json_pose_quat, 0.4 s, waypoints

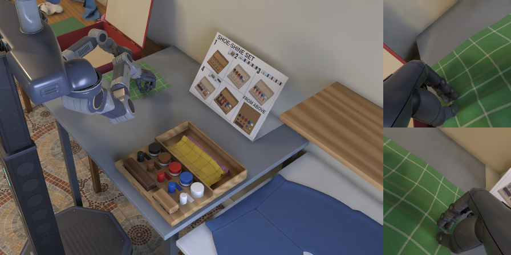R 525 190 16, 1 5 -100, 100 0 1, 7, tips 15 29 125, 24 50 125, 6 53 126, -10 40 66, -22 39 60. L 533 378 16, 3 -6 -100, -100 -3 -3, 5, tips 15 -30 125, 24 -48 125, 6 -51 126, -10 -40 66, -21 -39 59. Base. Camera -294 -1252 1290, 45 59 -67, 82 -58 4
{"right": {"position": [0.525, 0.190, 0.016], "rotation": [0.014, -0.706, -0.707, -0.024], "gripper": 0.007, "thumb": [0.015, 0.029, 0.125], "index": [0.024, 0.050, 0.125], "middle": [0.006, 0.053, 0.126], "ring": [-0.010, 0.040, 0.066], "little": [-0.022, 0.039, 0.060]}, "left": {"position": [0.533, 0.378, 0.016], "rotation": [0.011, 0.716, -0.698, 0.031], "gripper": 0.005, "thumb": [0.015, -0.030, 0.125], "index": [0.024, -0.048, 0.125], "middle": [0.006, -0.051, 0.126], "ring": [-0.010, -0.040, 0.066], "little": [-0.021, -0.039, 0.059]}, "base": [0.000, 0.000, 0.000]}

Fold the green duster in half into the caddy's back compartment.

{"right": {"position": [0.525, 0.189, 0.011], "rotation": [0.012, -0.707, -0.707, -0.023], "gripper": 0.000, "thumb": [0.016, 0.045, 0.120], "index": [0.022, 0.044, 0.123], "middle": [0.006, 0.045, 0.122], "ring": [-0.010, 0.040, 0.064], "little": [-0.021, 0.039, 0.058]}, "left": {"position": [0.532, 0.377, 0.012], "rotation": [0.014, 0.715, -0.698, 0.031], "gripper": 0.000, "thumb": [0.017, -0.053, 0.117], "index": [0.020, -0.038, 0.121], "middle": [0.005, -0.040, 0.120], "ring": [-0.010, -0.040, 0.064], "little": [-0.020, -0.039, 0.056]}}
